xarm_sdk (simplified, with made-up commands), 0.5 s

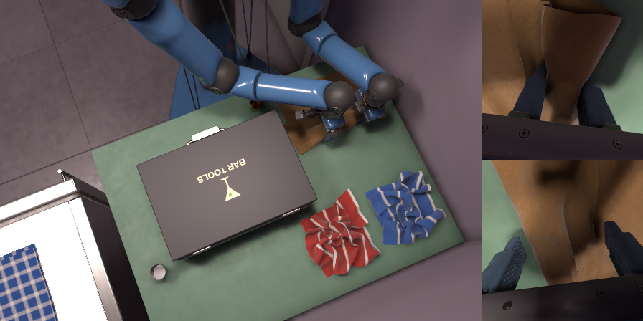R 381 173 48, -2 0 -100, -100 -2 2, 94. L 389 304 16, -3 0 -100, 100 1 -3, 38. Base. Camera 674 -210 1339, -21 8 -97, 37 93 0
right.set_servo_cartesian([380.8, 172.9, 48.2, 179.1, -0.1, -88.8])
right.set_gripper_position(850)
left.set_servo_cartesian([389.2, 303.8, 16.3, -178.5, -0.1, 90.4])
left.set_gripper_position(346)
base.move(0.0, 0.0, 0.0)

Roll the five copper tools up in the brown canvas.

right.set_servo_cartesian([392.8, 172.4, 36.4, 177.6, 0.0, -88.8])
right.set_gripper_position(814)
left.set_servo_cartesian([389.6, 303.9, 16.0, -178.5, -0.1, 90.5])
left.set_gripper_position(314)
base.move(-0.1, 0.0, 0.0)
